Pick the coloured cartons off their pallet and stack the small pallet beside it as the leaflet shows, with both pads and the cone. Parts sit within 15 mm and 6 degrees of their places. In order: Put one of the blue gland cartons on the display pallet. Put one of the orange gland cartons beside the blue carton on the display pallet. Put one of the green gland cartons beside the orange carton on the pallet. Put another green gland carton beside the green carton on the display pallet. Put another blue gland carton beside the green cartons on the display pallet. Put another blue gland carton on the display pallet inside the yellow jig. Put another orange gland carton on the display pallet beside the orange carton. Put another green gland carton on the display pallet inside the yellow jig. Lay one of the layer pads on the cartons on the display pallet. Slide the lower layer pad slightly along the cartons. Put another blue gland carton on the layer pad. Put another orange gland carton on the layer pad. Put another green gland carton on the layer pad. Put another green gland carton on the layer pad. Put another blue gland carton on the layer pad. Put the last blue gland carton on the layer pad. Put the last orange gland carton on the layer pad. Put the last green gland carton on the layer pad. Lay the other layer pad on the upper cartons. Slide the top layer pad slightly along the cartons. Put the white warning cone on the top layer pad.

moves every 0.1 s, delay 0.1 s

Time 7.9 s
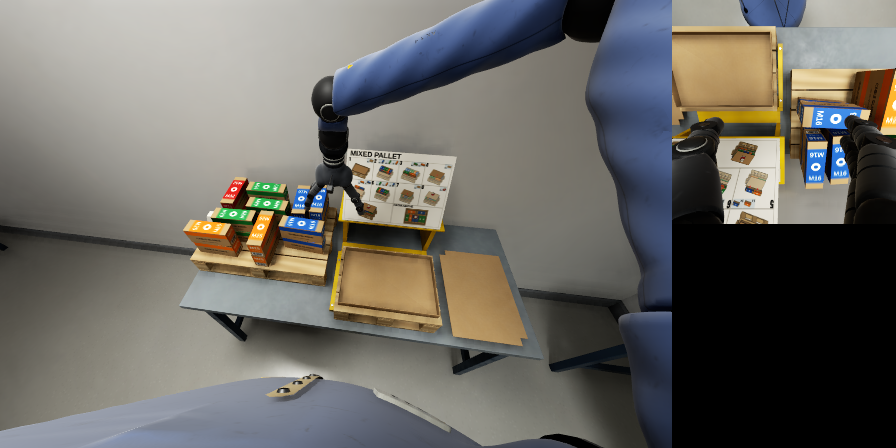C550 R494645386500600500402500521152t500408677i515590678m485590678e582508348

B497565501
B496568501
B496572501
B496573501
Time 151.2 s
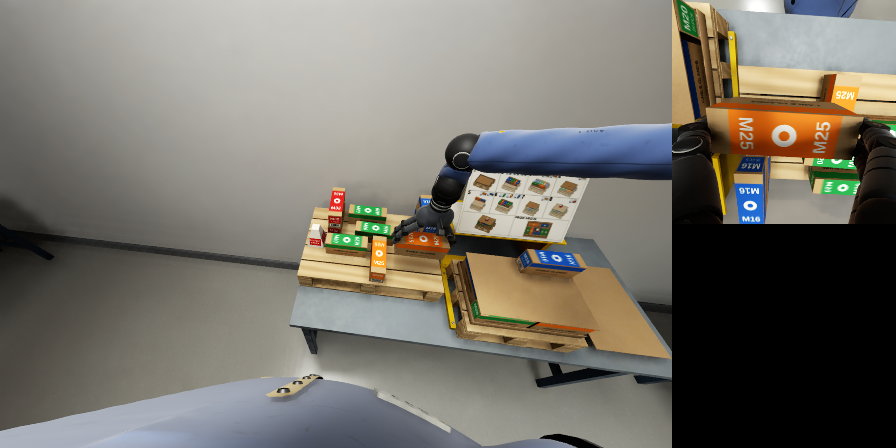C550 R579672370500600501401500514152t500401672i515599673m485599673e658544309

R554489494e528495464
R553487496e526494464
R553489495e524495465
R553489495e522496466
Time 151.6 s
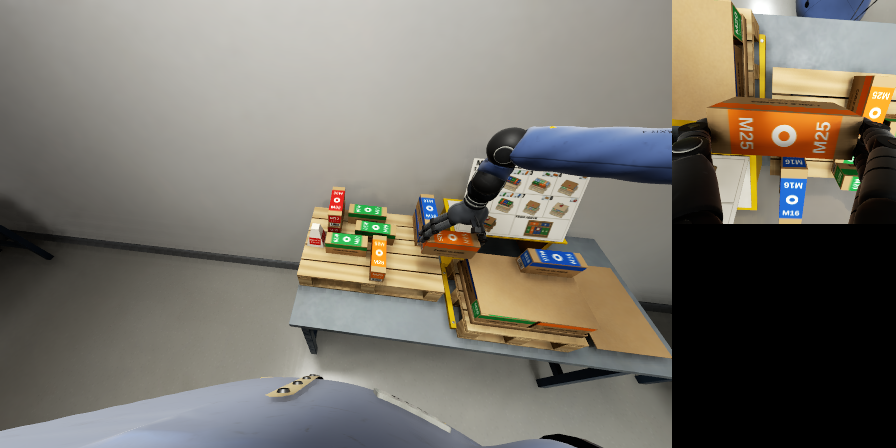C550 R599667368500600500401500514152t500401672i515599673m485599673e666541298

R554488495500500499500e521496465
R553489494e518498467
R553489494e517499467
R551488495e514498471
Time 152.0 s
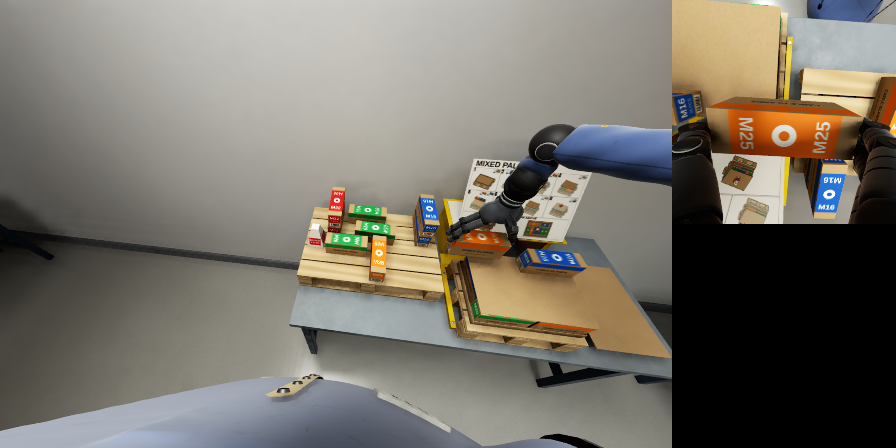C550 R624664366500600500401500514152t500401672i515599673m485599673e677540279

R547490495500500499500e512499474
R533491497e507500484
R514495498e502500495
R501497500
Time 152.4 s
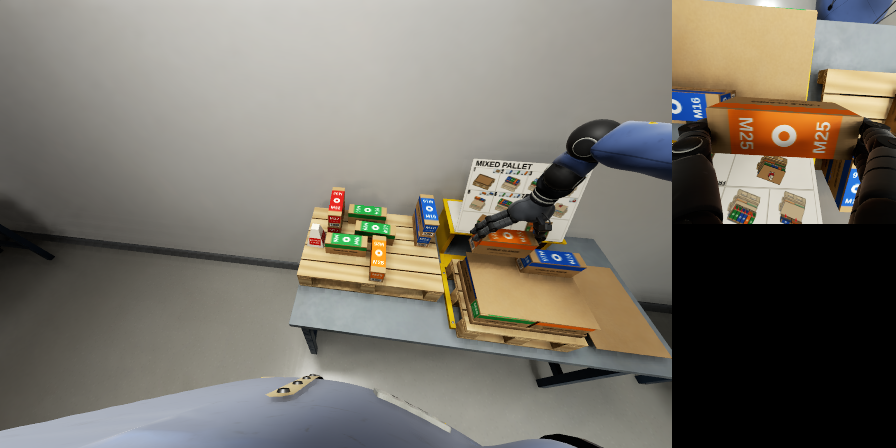C550 R639662365500600500401500514152t500401672i515599673m485599673e680539272

hold
hold
hold
R499498498
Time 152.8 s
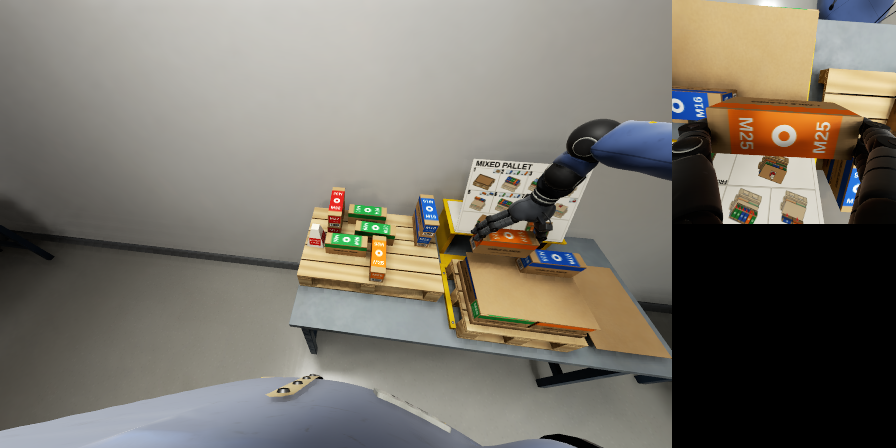C550 R639662365500600500401500514152t500401672i515599673m485599673e680539272

R499497498
hold
hold
hold
R497499500500499500500
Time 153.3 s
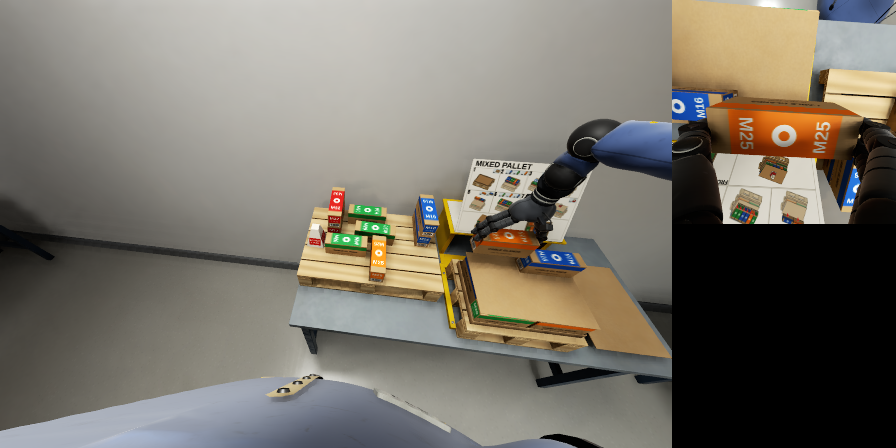C550 R639661365500600500401500514152t500401672i515599673m485599673e680539272

R496503500
R497514500
R498526499
R499534499
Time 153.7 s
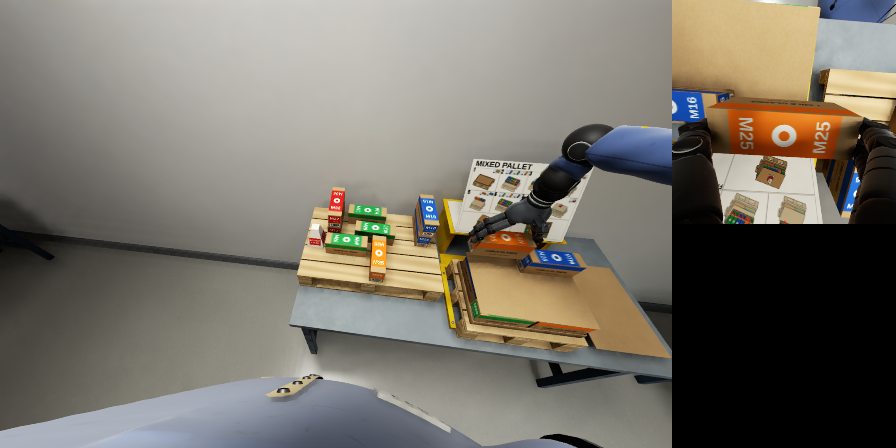C550 R638668365500600500401500513152t500401672i515599673m485599673e679542274

R499536499500500500500e497517509
R498530499e497515508
R498522499e499512504
R498517498e500510502
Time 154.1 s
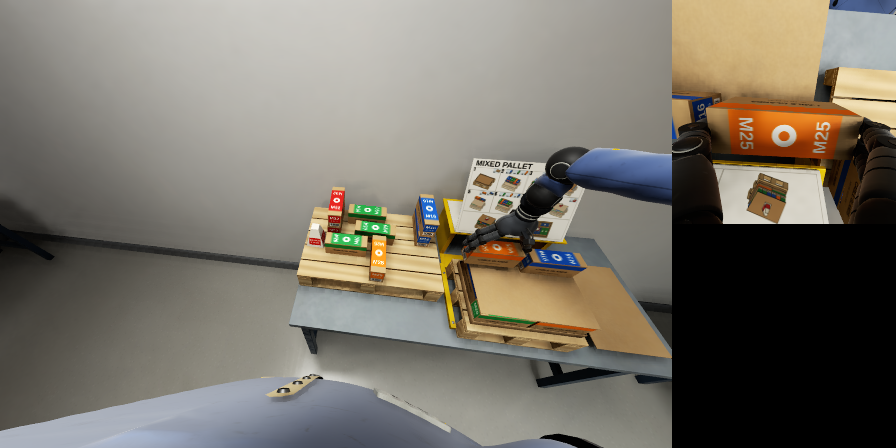C550 R638682365500600499401500513152t500401672i515599673m485599673e678548277

R499513499e499508503
R499507499t500515506i500486506e500505502
hold
R499500499500500500500
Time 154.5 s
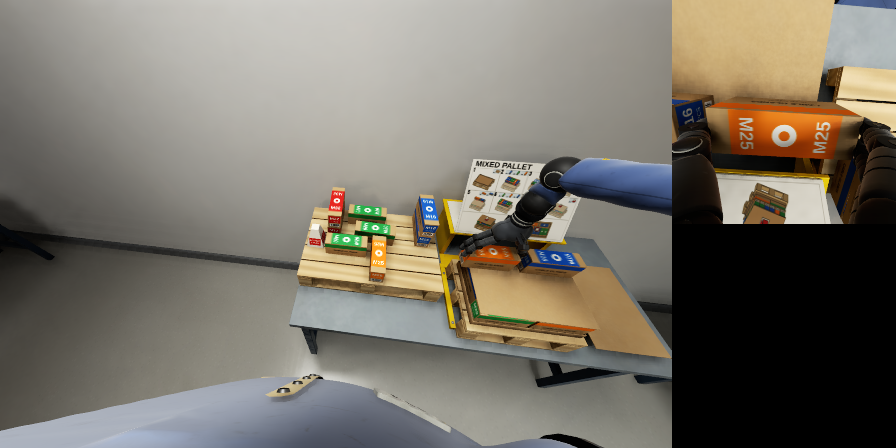C550 R638687365500600500401500513152t500401672i515599673m485599673e678550278

hold
R499500499t500511505i500490505m500491504
Rt500504502i500497502m500497502
R499498499500500499500t500499500i500501500m500501500
R498495499499500494500t500498499i500502499m500502499
R498492499499500489500t500497498i500502498m500502498
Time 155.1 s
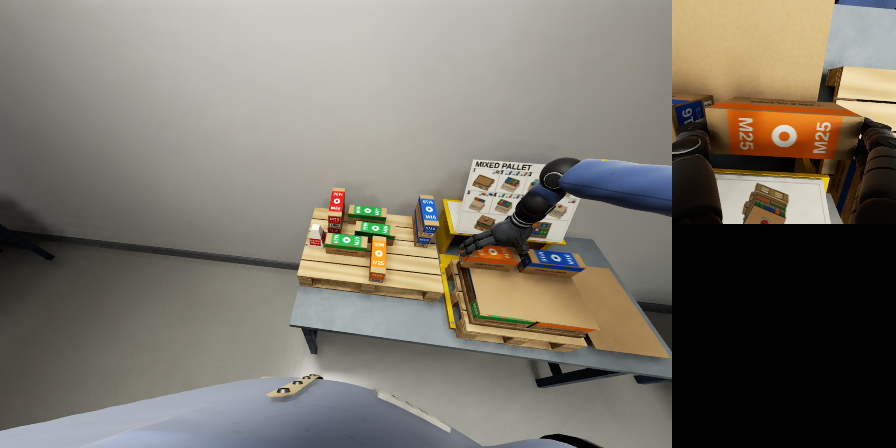C550 R638686365502600499401502513152t500399671i515602672m485602672e677550279

R501491499499500488500t500497497i500502497m500503497
R505493498499500490500i500502497
R512495497i500502498m500502498
R517497496
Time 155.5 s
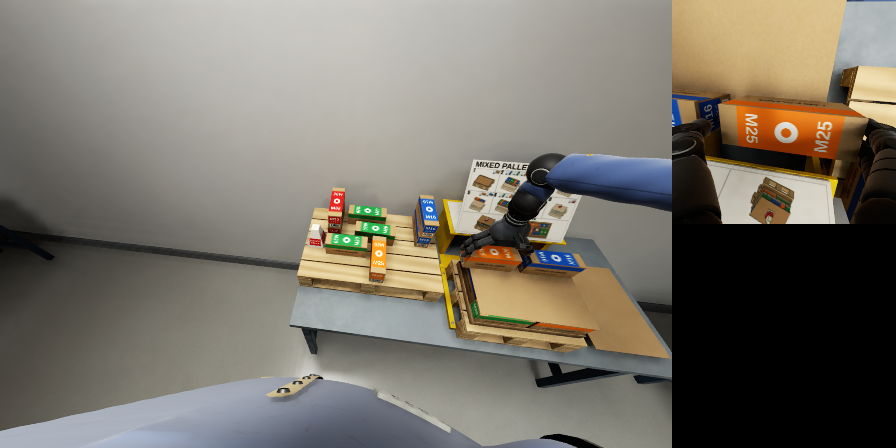C550 R642684364515599498402515513152t500396668i515604668m485605669e676548283

R517498497
R511498498m500499500
R504496499m500499501
R499492499m500499501e499495501
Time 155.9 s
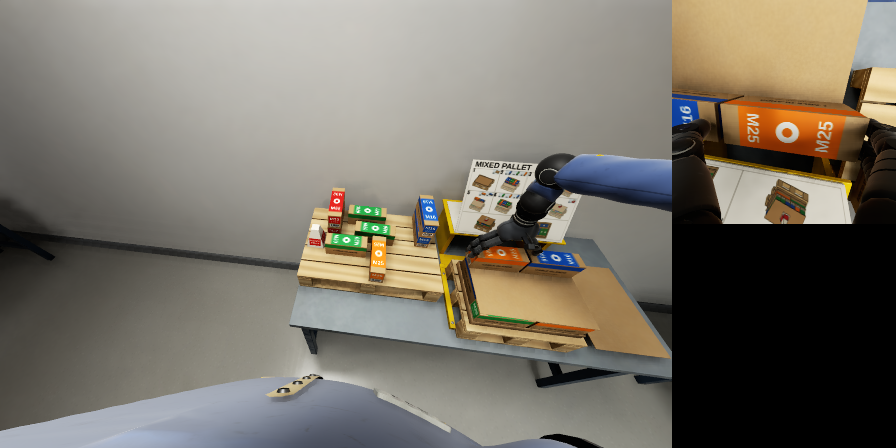C550 R647684364515599498402515513152t500396668i515605668m485605668e676548281

R498486500m500499501
R499479500i500499501
R499475499t500498499i500500501m500501499
R498475498i500501500
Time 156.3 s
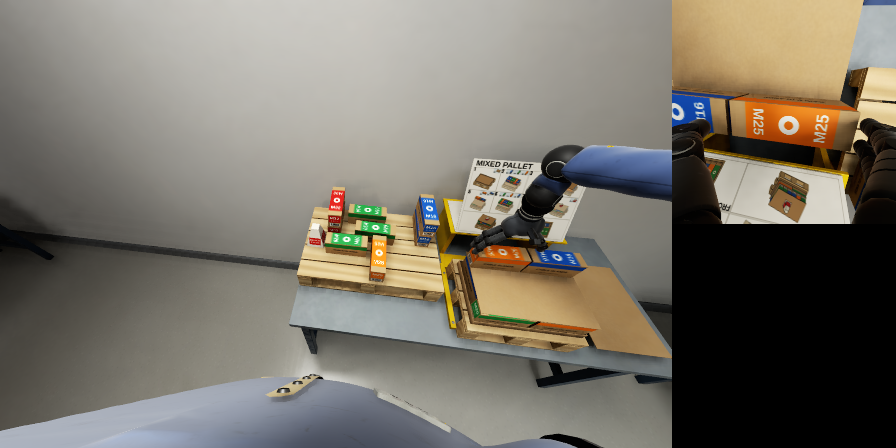C550 R647676364515599499402515513152t500395668i515605668m485604669e677543279

R499483499t500497499m500502499
Rt500498499i500501499
hold
hold
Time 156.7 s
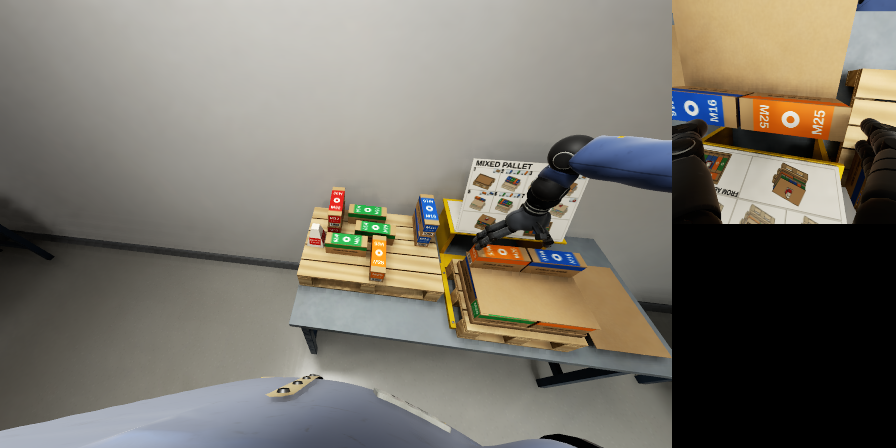C550 R647671364515599498402515513152t500392666i515606668m485606668e677541278

R492488500500498500500t500504503i500496503m500496503
R483479502499495500500t500511508i500489508m500488508
R466484506499490500500t500512508i500489508e491492517
R452496509499485501500t500512507i500488507m500488507e485496528
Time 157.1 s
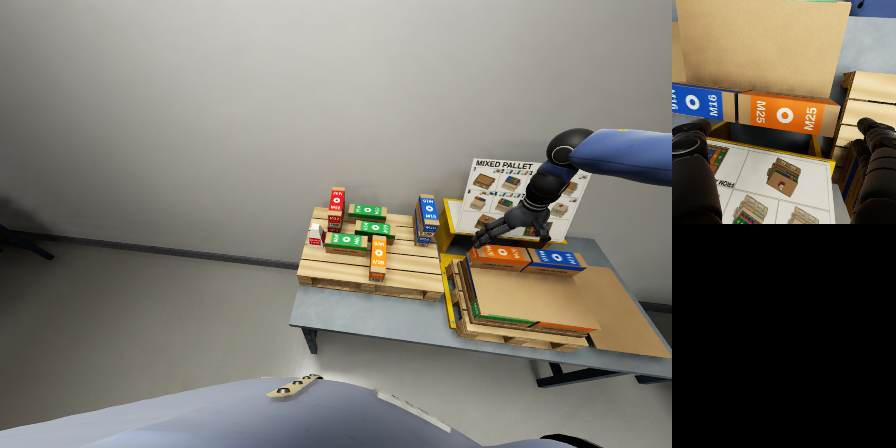C550 R640666365515599499401515505152t500401673i515598674m485598674e675538281

R445502511499483501500t500512504i500487504m500489504e483499531
R444504512499482502500t500510502i500487502m500489502e480502534
R444505512499482502500t500506501i500489501m500489501
R444505511499482502500t500501500i500488500m500487500
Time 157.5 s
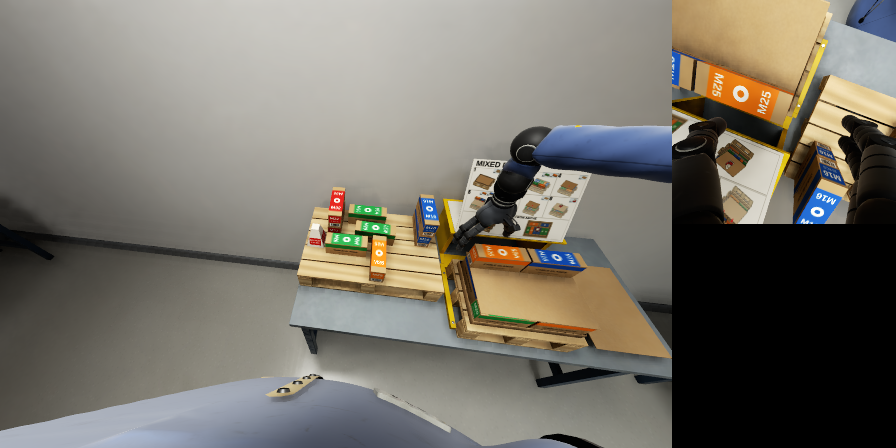C550 R617669371513599501403513479147t500414677i515583678m485584678e668538295

R444506509498482502500t500502500i500488500m500487500
R444504510499483502500t500510500i500488500m500487500e475503533
R443504511499483502500t500511500i500488500m500487500e472502534
R443504511499482502500t500510499i500488500m500487500e471503533
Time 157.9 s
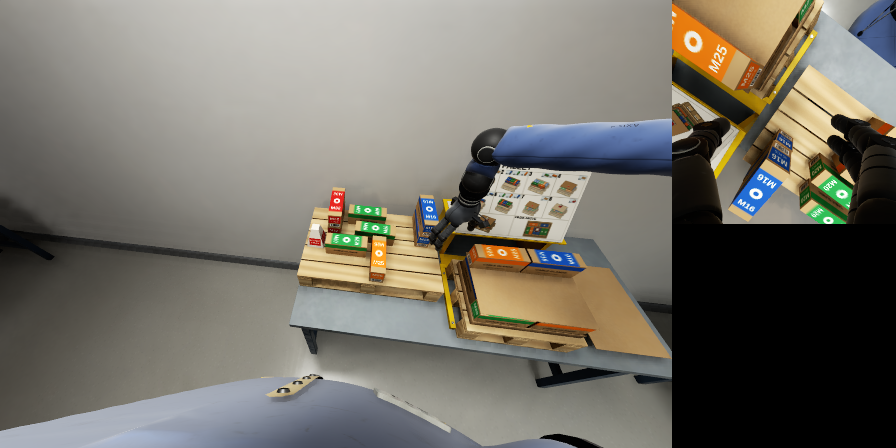C550 R594671375511599502411510455124t500422677i515568678m485568678e657539310

R443505511499482502500t500508499i500488500m500487500e469505533
R444505511499482502500t500508500i500488500m500487500
R444505511499482502500t500509500i500488500m500487500
R445504511499483502500t500510500i500488500m500489500
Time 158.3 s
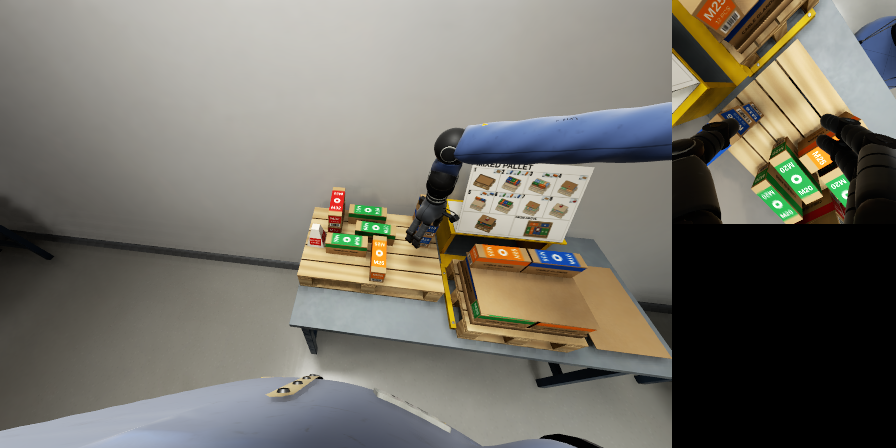C550 R571674381508600502427507432099t500432677i515554678m485552678e643540324

R444505510499483502500t500511500i500495500m500495500e464505529
R444505511499482502500t500511500i500495500m500497500e462503528
R444504512499482502500t500511500
R444504511499482502500t500510500i500498500
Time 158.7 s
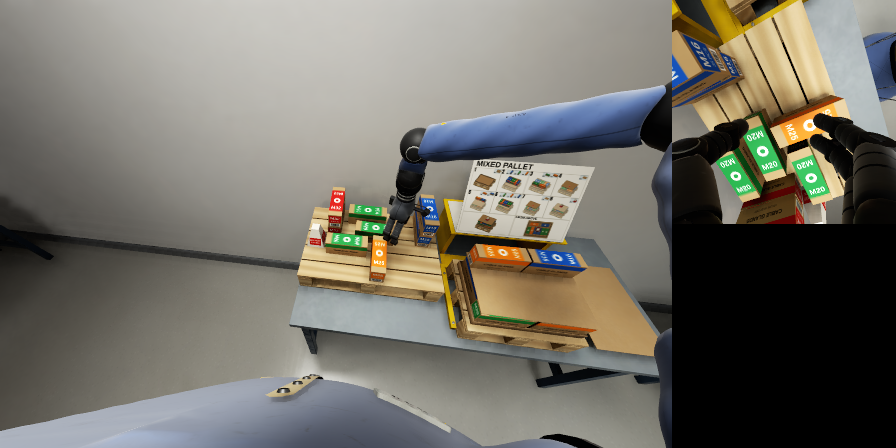C550 R551676385505600502444504417081t500443677i515547678m485547678e631541334

R444504511499482502500t500501500i500497500m500497500
R444505511499483502500t500505500i500493500m500493500e457506523
R444505510499483502500t500501500i500499500m500499500e454505522
R445505510500483502500t500509500i500496500m500496500e456506519
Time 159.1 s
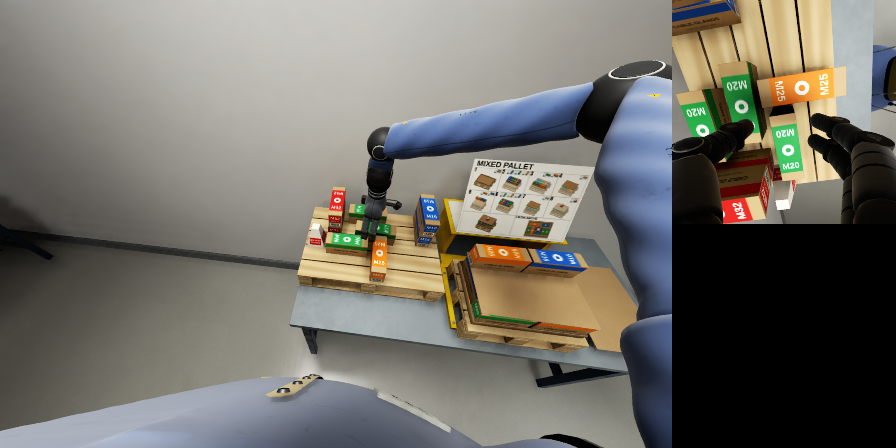C550 R525679391502600500470501405069t500450677i515542678m485542678e608544346

R449505510500484502500t500503500i500504500m500503500e460506516
R457503508500486501500i500503500e464507513
R474500505500492501500e480504507
Rt500499500
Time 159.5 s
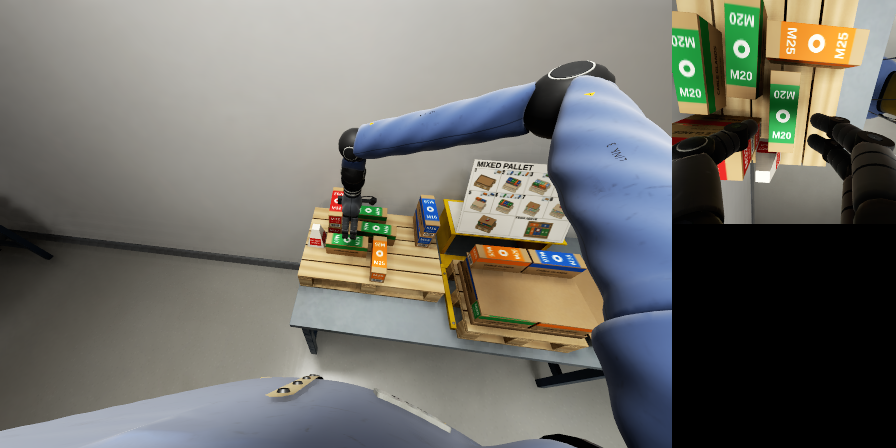C550 R508681394501600499489499401068t500454677i515545678m485544678e593546352

R500498499
hold
R498502499
R498517500501501500500
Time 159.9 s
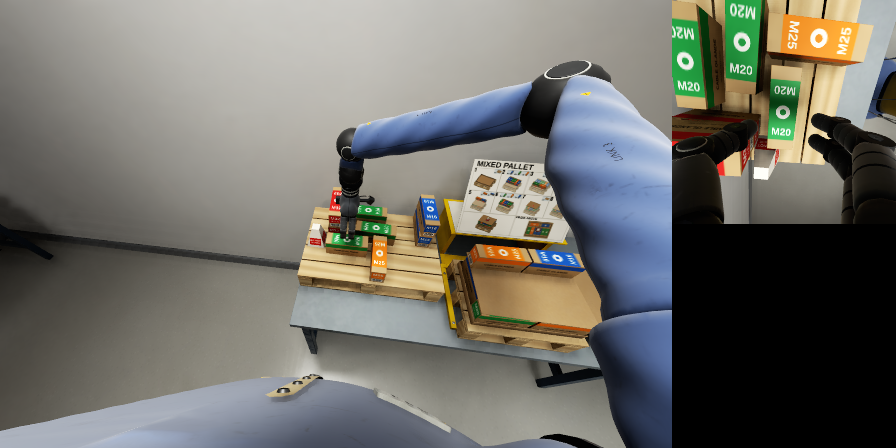C550 R508681394500600499489500401069t500453677i515545678m485545678e593545352

R498533500501502500500
R499542499
R499542499
R500536499e495524500
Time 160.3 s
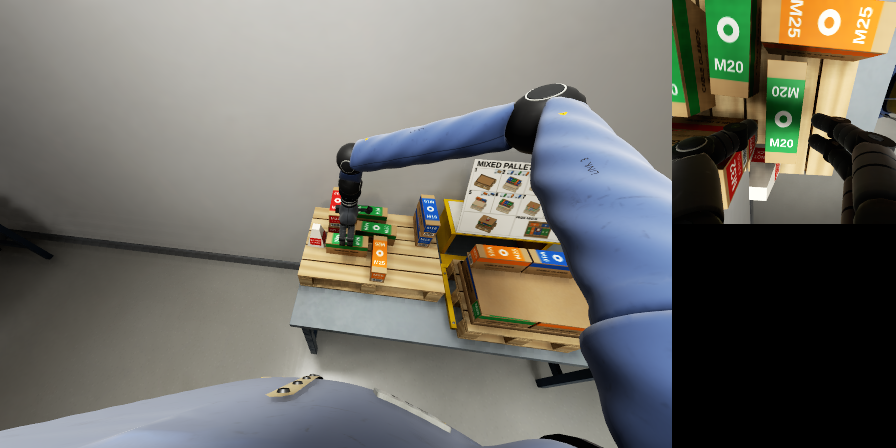C550 R508698395500600500487500401069t500453677i515545678m485545678e591557353

R500527498
R499513499
R498505498
R499499500
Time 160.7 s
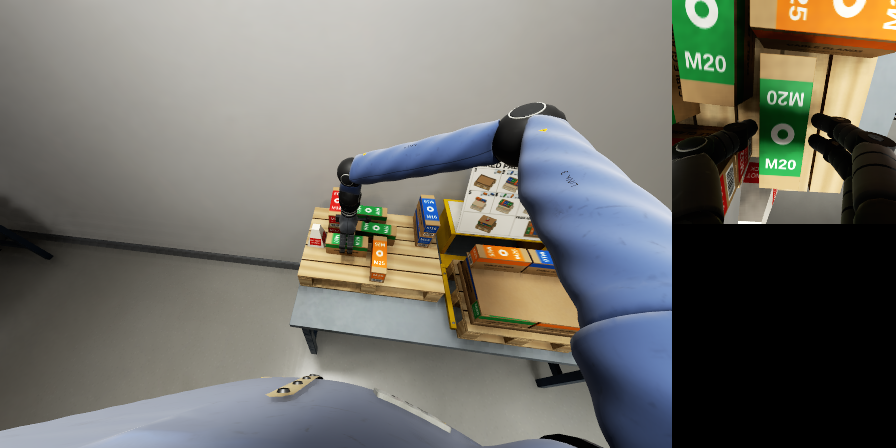C550 R508706394500600500487500401069t500453677i515545678m485545678e590562353

hold
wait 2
Rt500505500i500495500m500495500
hold
Rt500505500i500495500
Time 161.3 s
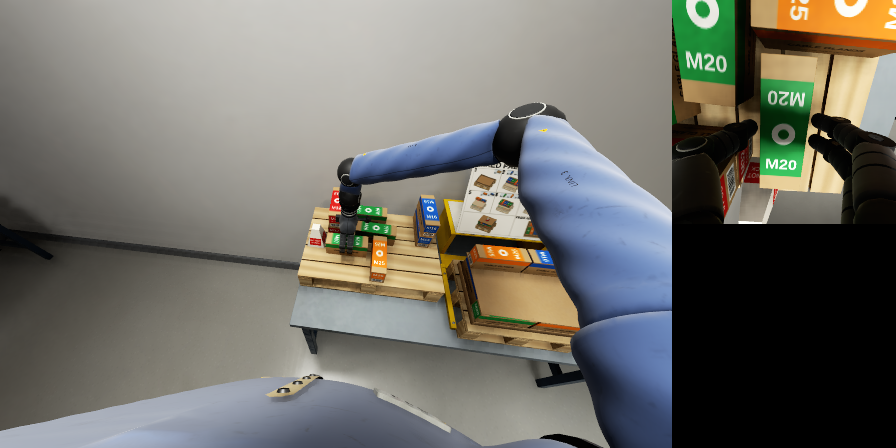C550 R508706395500600500487500401068t500454677i515545678m485544678e590562353

Rt500505500i500495500m500495500
Rt500505500i500495500m500495500
Rt500505500i500495500m500495500
Rt500499500i500499500m500500501
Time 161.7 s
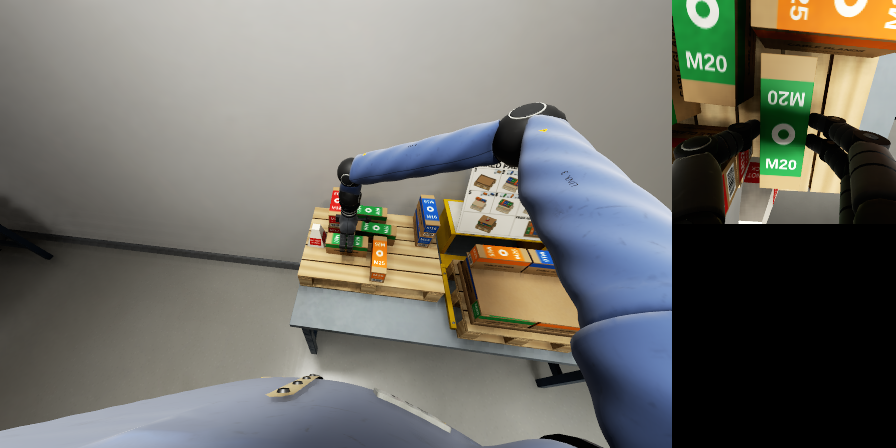C550 R508706395500600500487500401055t500460677i515538678m485538678e590562353

Rt500507498i500495499m500496499
Rt500514497i500490498m500490498
Rt500520495i500486497m500486497
R499490499
R499475499t500519495i500485497m500486497
R499458499
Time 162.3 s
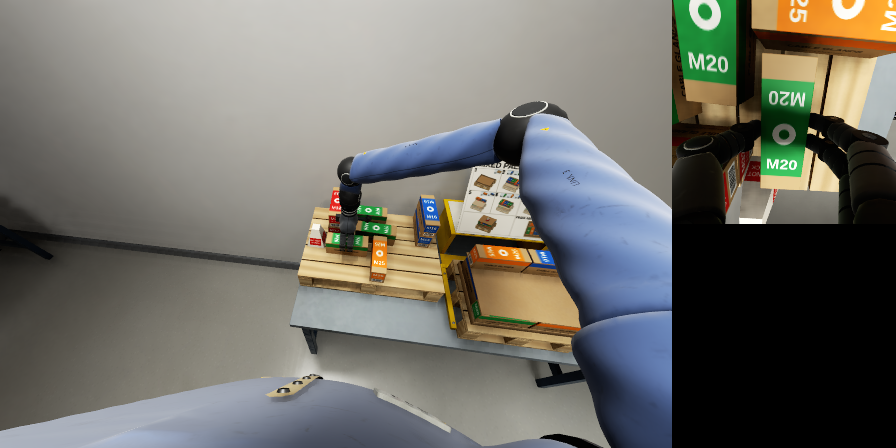C550 R508703394500600500487500401052t500463676i515537678m485537678e590562353

R498447498
R502442498
R507442497e515461494
R518450493499503500500e524465490
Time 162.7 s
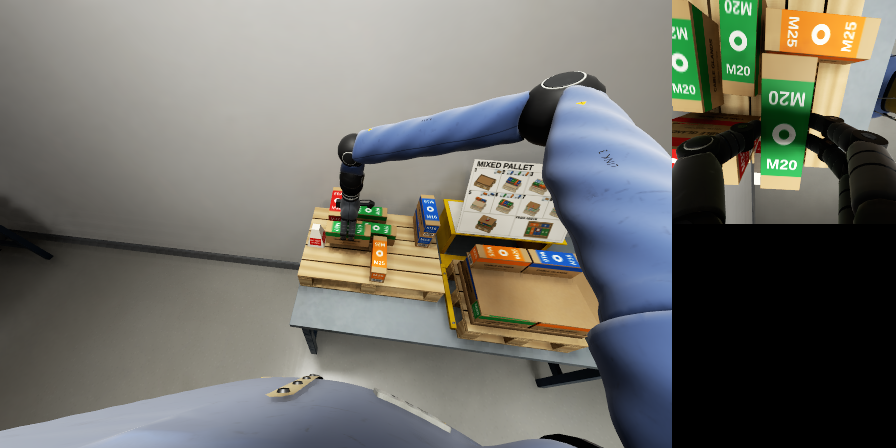C550 R509679394500600501487501401052t500463676i515537678m485537678e596544351

R532461488499509500500e536476485
R545474484499512500500e546485480
R551486481499513500500e550495477
R553492480499513500500e549498475
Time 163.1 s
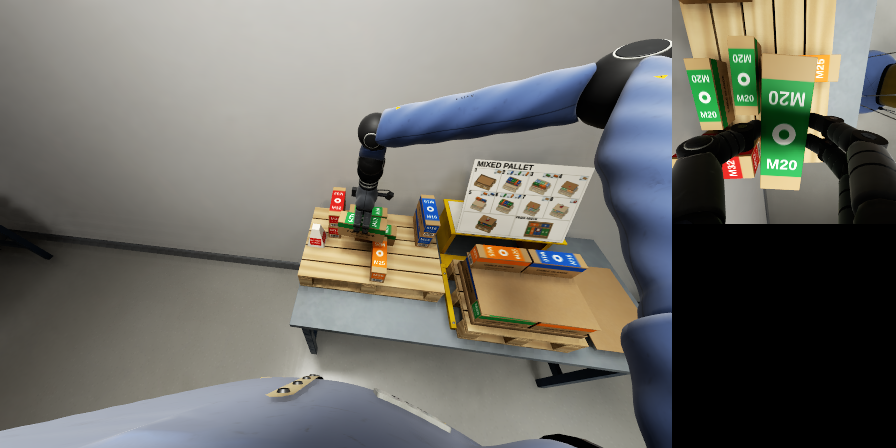C550 R524668389500600501474501403052t500463676i515537678m485537678e609537345

R552493481500512500500e548499473
R552494481500512499500e547498471
R552494481499513499500e546498469
R552494481499512500500e544499467
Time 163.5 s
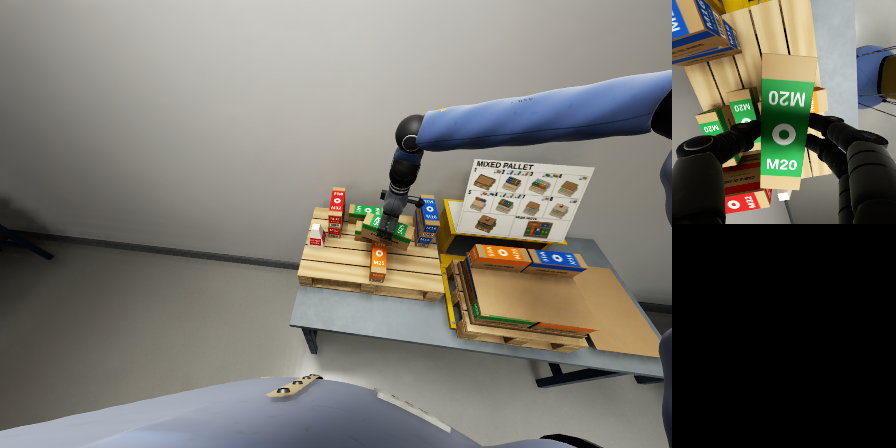C550 R549665380500600501455501411052t500463676i515537678m485537678e634535330

R552493480499512500500e544499464
R553493480500512499500e543499462
R553493481500512499500e539499462
R552493481499512500500e538499460
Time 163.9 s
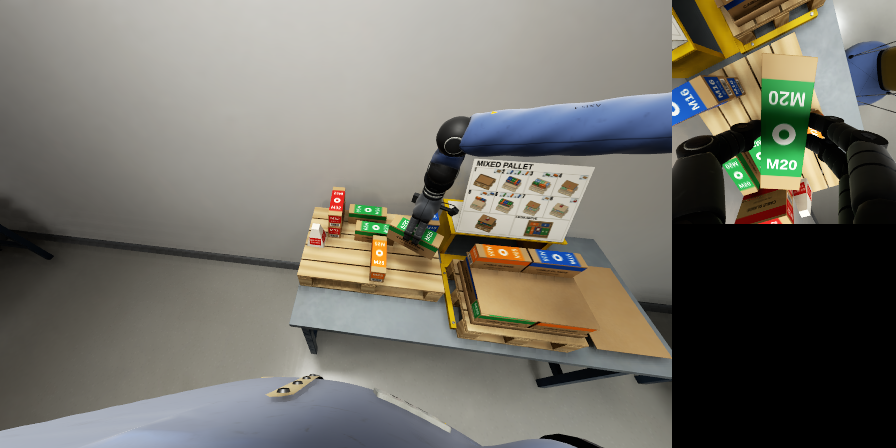C550 R571663372500600501440501420052t500463676i515537678m485537678e652534314

R552494481499513500500e537501458
R552494480499512500500e534501457
R552493480500512499500e532501456
R553493481500512499500e530502455
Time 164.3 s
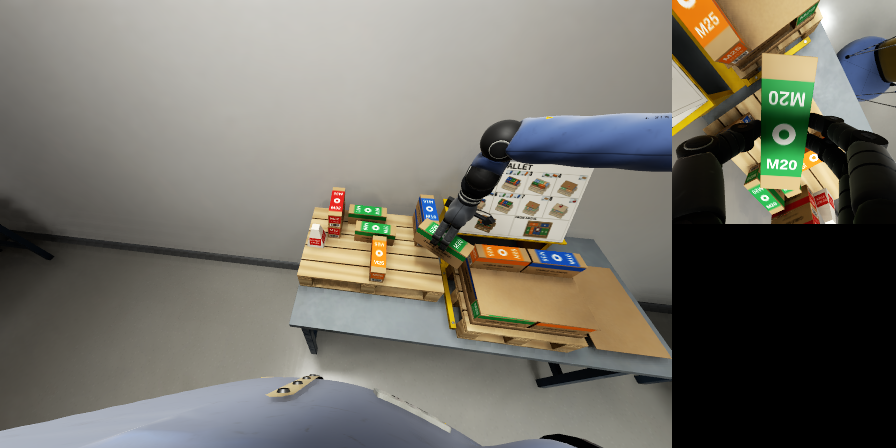C550 R594661364499600501426500432052t500463676i515537678m485537678e667534296

R552493481500512499500e528503455
R552493480499512500500e525503455
R552492481500513500500e523504454
R553493481500513499500e522505453
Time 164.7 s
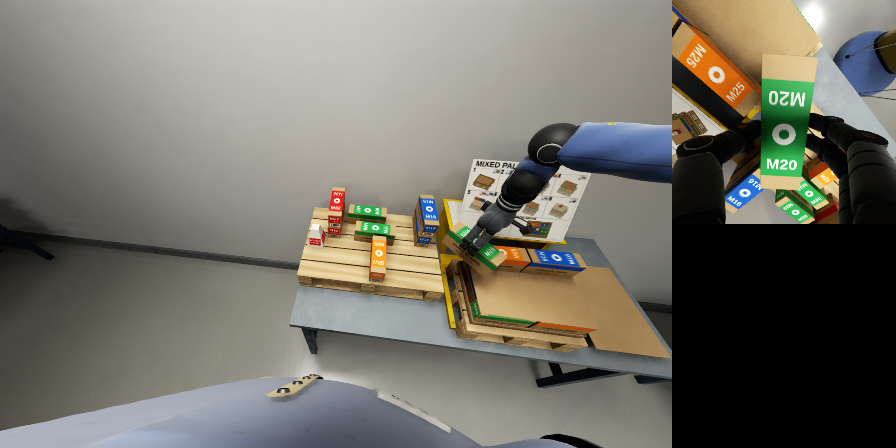C550 R613660357499600500417499445052t500463676i515537678m485537678e675535281

R553493480500512499500e518505456
R552493480500512499500e517505455
R551493481500512500500e514508458
R552493481499512499500e513509459
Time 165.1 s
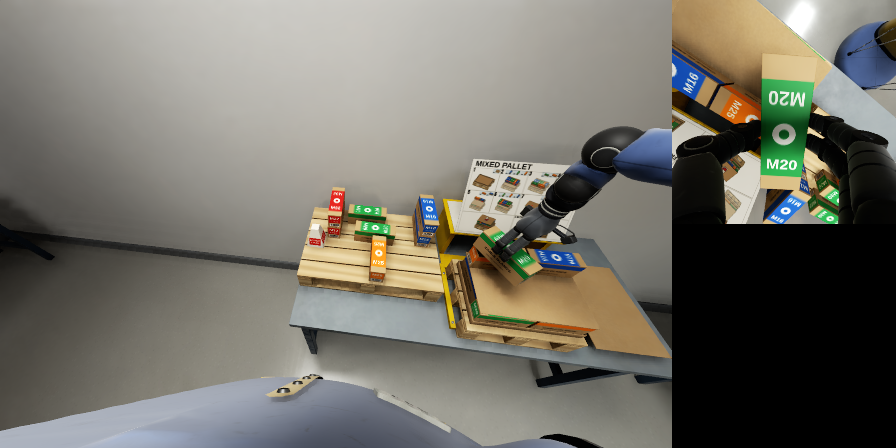C550 R639658348499600501407499463052t500463676i515537678m485537678e685538256

R553493481500512499500e510507461
R552493480500512499500e509507461
R552492480500512499500e507507464
R552492481500513499500e505506469
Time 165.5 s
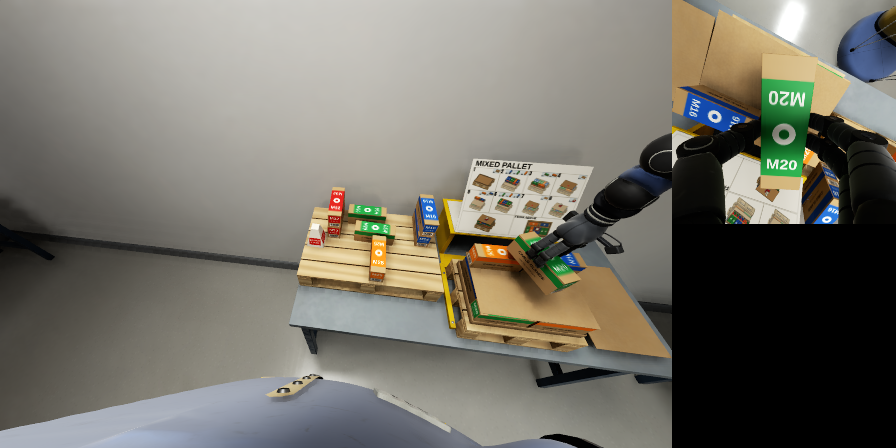C550 R659655341499600501402499478052t500463676i515537678m485537678e688539243

R551493481499513499500
R552493480499512499500
R552493481500512499500
R552495480500513499500
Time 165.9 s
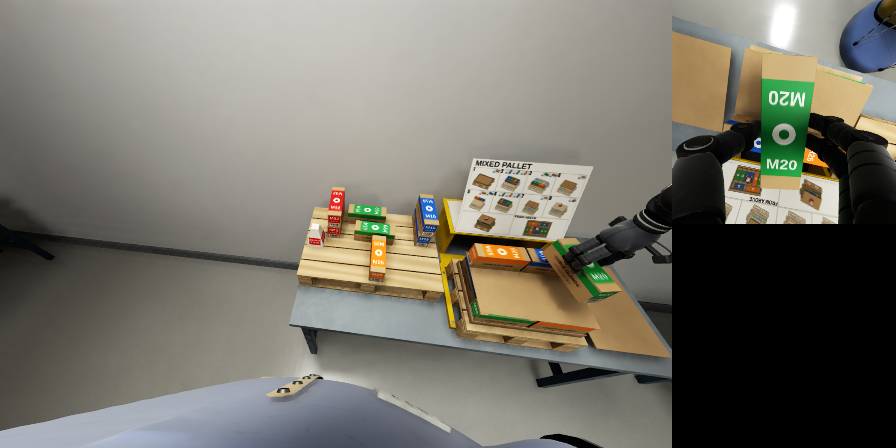C550 R684653332499600500400499498052t500463676i515537678m485537678e690543227

R551499481500513499500e501506484
R541508485500510499500e501504490
R524518492500505499500e500503500
R509519496
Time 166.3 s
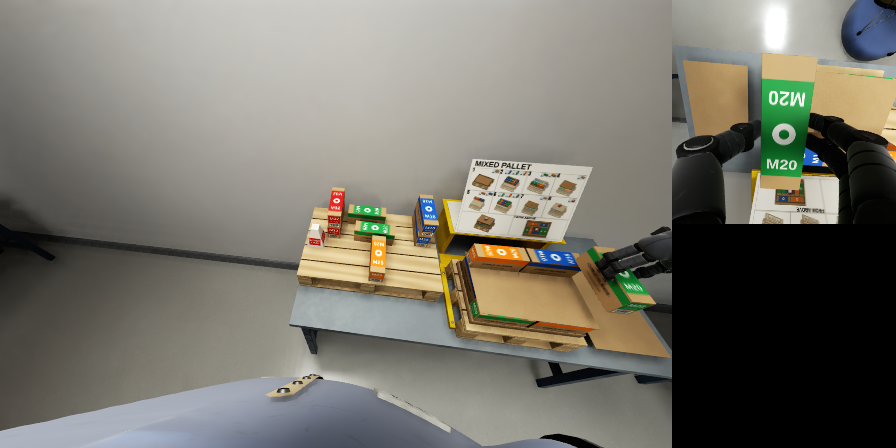C550 R701658327499600500401499513052t500463676i515537678m485537678e690546222

hold
R498499499
hold
hold
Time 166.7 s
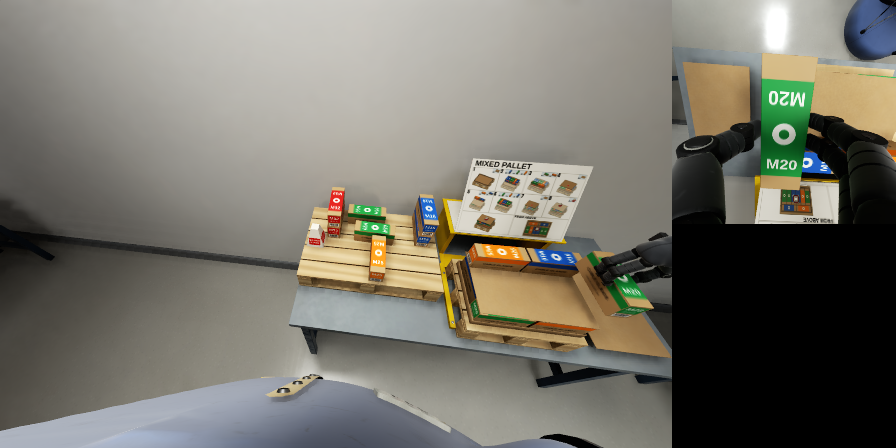C550 R702660326500600500401500513052t500463676i515537678m485537678e690546222

R497499498
R496503497500501499500
R496515497
R497526498
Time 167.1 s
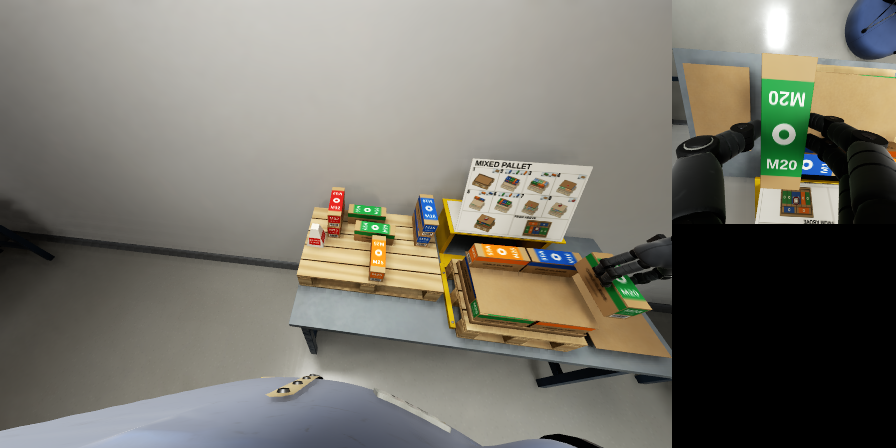C550 R701663325501600500401500513052t500463676i515537678m485537678e691547222

R499534499
R499535499
R499530499
R499523500
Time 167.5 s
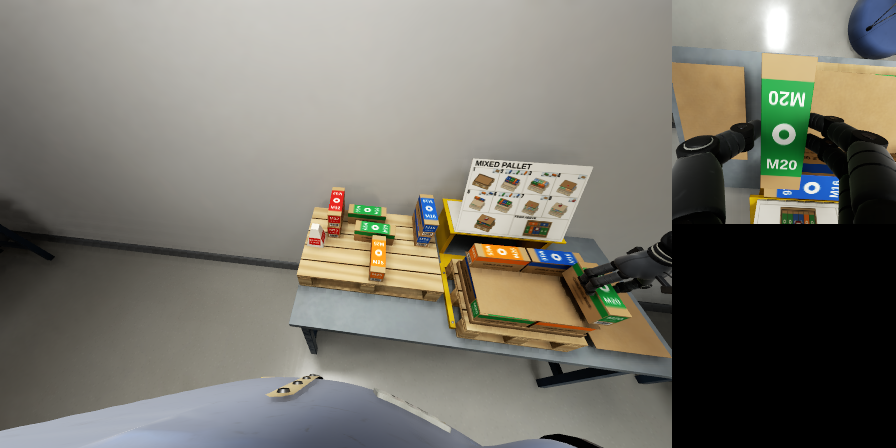C550 R701678325500600500401500513052t500463676i515537678m485537678e690549226

R498516501
R498512503
R499506502
hold
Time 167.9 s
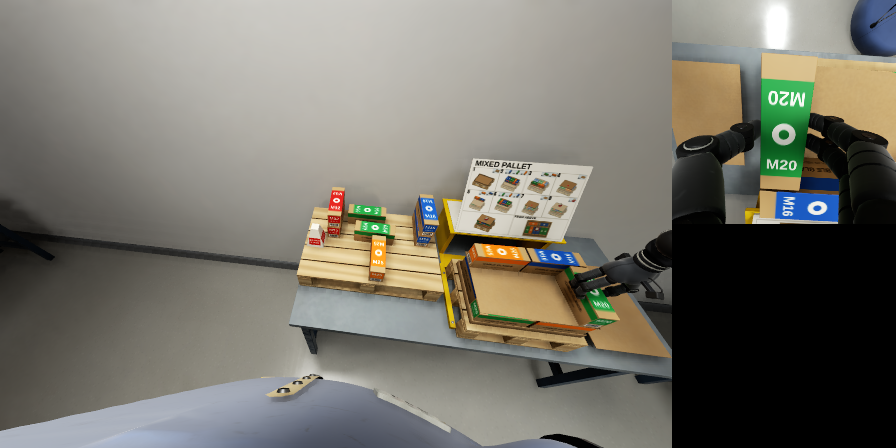C550 R702684326500600500401500513051t500463676i515537678m485536678e690551229

hold
Rt500509499i500493499m500493499
Rt500499500i500499500m500499500
R499500500t500498500i500501500m500501500
R499497499t500498500i500503500m500503500
R499484499t500497500i500504500m500504500
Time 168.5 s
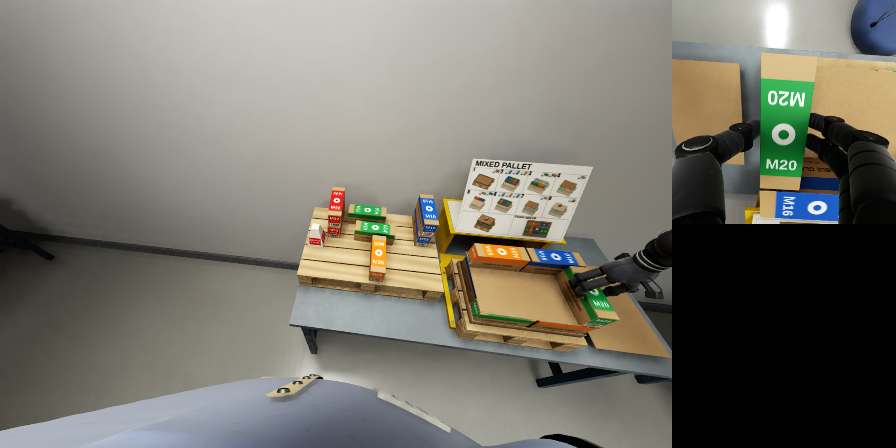C550 R702684327500600500401500513056t500460676i515538678m485538678e691551229

R496469500t500493500i500508500m500508500
R485462506t500484500i500515500m500516500
R471466512t500478500i500522500m500522500
R459479520t500474500i500526500m500526500
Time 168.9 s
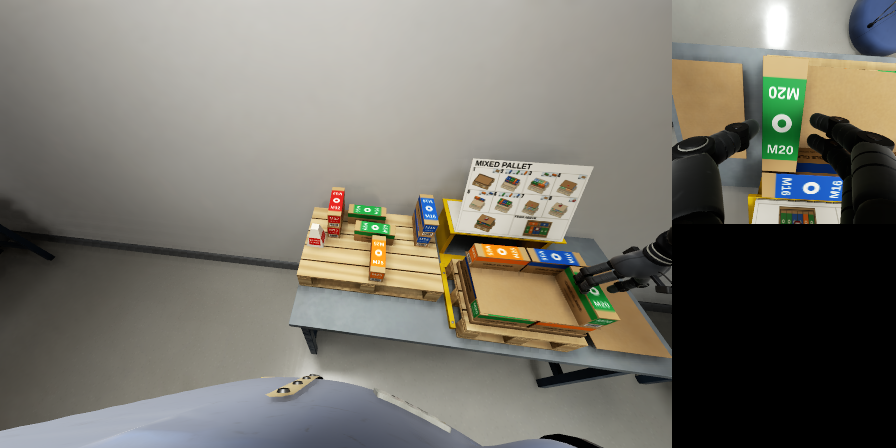C550 R699675327500600501401500513070t500453677i515546678m485546678e690549226

R451492525t500476500i500523500m500523500
R448500526t500473500i500527500m500527500
R448501526t500473496i500523497m500528496e495496536
R448499525t500475492i500528490m500528490e494495536
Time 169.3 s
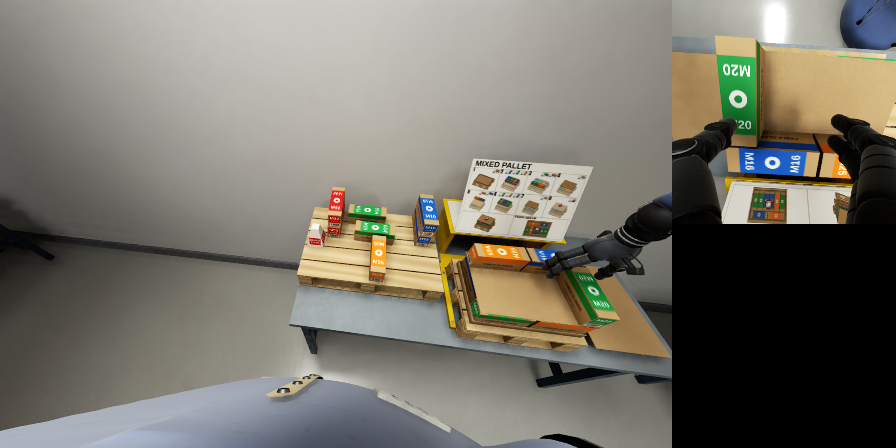C550 R679670339501600500401501514143t500416677i515582679m485582679e689547240

R448498525t500481491i500521490m500519490e493496537
R448499525t500488493e492497538
R448500525t500496497
R448500525t500497498m500502499
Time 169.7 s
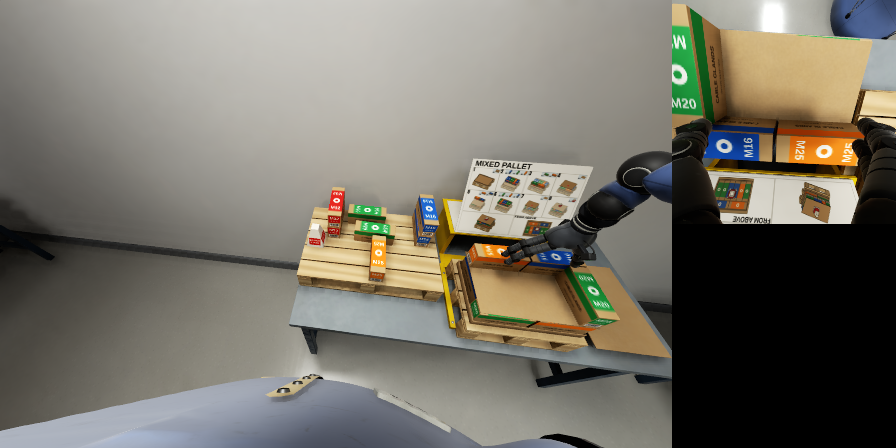C550 R660671348501600500401501514152t500395669i515604669m485604669e687546252

R448500525500501501500t500499499
R448500526e484500543
R448500525e482498544
R448499525e481499543
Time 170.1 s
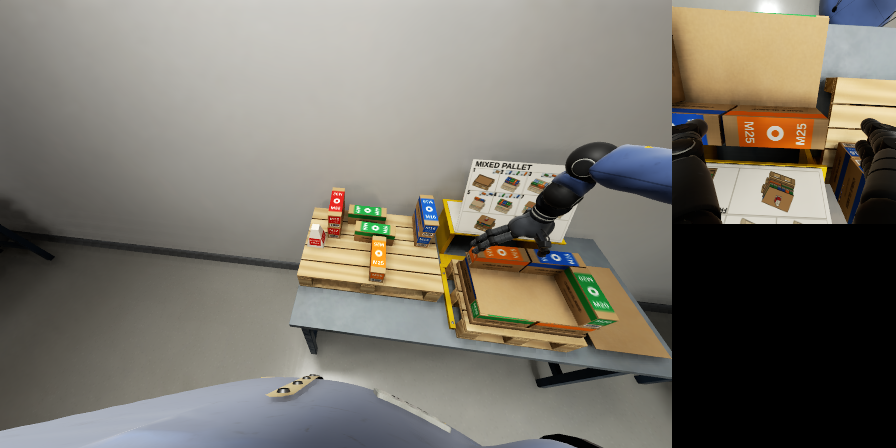C550 R636671361501600500401501515152t500393667i515606668m485606668e679544274

R448498525
R448500524
R448500525
R448499526e473502542
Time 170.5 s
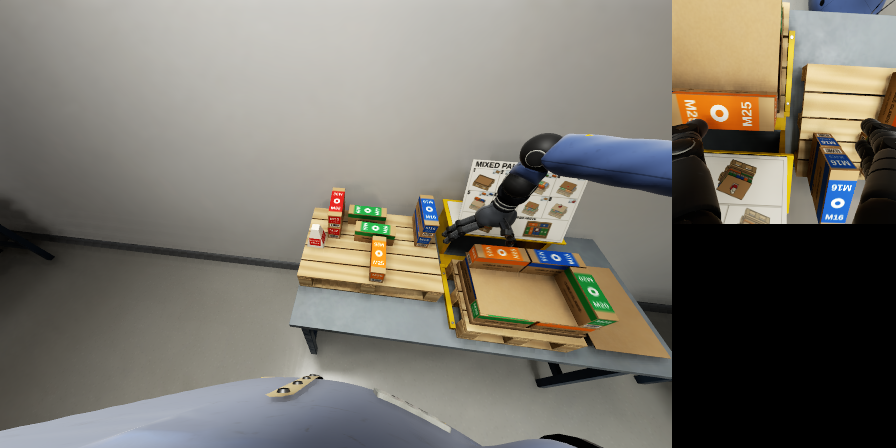C550 R615672372501600500401501515152t500393667i515606668m485606668e670546293

R448500525e472500541
R448499525
R448499525
R448500524501501500500
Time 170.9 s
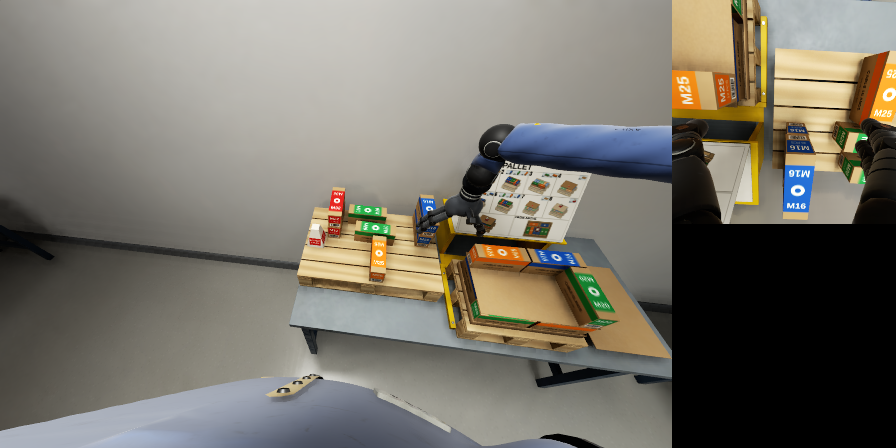C550 R596672381501600500401501515152t500393667i515606668m485606668e660546306

R449500525e466503536
R449500525
R448499525
R448500524
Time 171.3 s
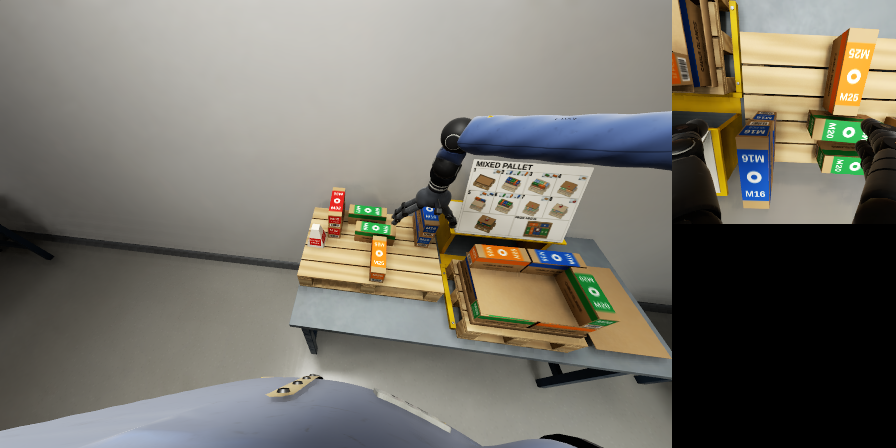C550 R573673394501600500401501516152t500393667i515606668m485606668e641548326

R448500525e457506532
R449503525e456507531
R451508524e457511528
R457521520
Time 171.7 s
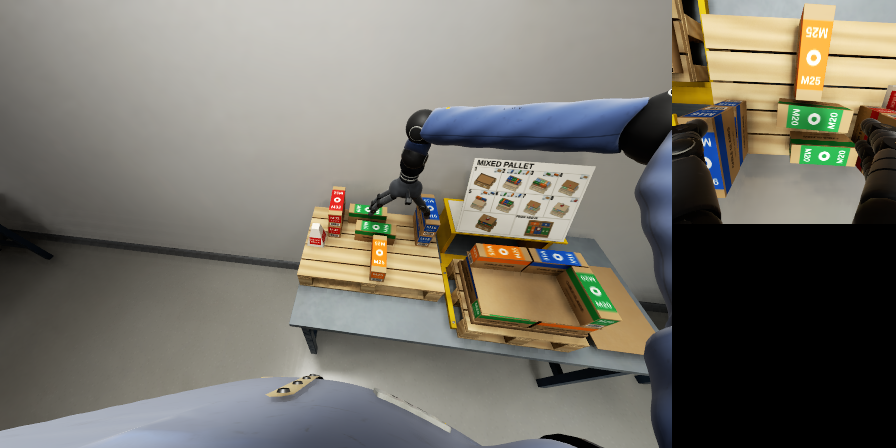C550 R552675405501600500401501515152t500393667i515606668m485606668e623551339

R466536515
R480536509
R491531503
R498518500
